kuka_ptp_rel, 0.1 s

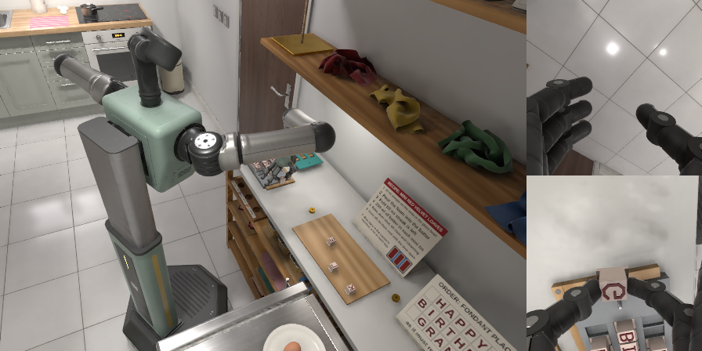R joints 102 44 -116 106 -71 6 1, 494 -240 106, -5 2 -100, -86 51 5, 17, tips 0 -19 143, 23 85 143, 0 16 145, -23 85 142. L joints 46 98 -88 84 -49 10 0, 251 699 -4, -1 0 -100, -19 98 0, 40, tips 0 29 145, 23 -28 147, 0 -28 147, -23 -28 147. Torso joints 803. Base. Camera -474 -857 1104, 60 45 -66, 64 -76 6

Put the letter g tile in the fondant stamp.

R: PTP_REL {A1 -0.26, A2 -3.10, A3 0.63, A4 -0.70, A5 0.38, A6 0.39, A7 1.38}
R: GRIP(2.7)
L: PTP_REL {A1 0.09, A2 0.23, A3 0.14, A4 0.29, A5 -0.21, A6 -0.08, A7 0.03}
L: GRIP(40.0)
SET_torso({t1 -1.4})
